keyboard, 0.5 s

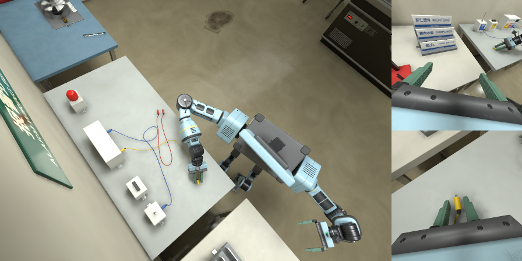R 199 1345 281, 15 68 -72, -98 -1 -21, 32. L 704 1131 -27, -84 53 -11, -13 0 99, 110. Base. Camera 2186, 12 90 42, 99 -13 0

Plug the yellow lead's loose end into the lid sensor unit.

R> f3 x32
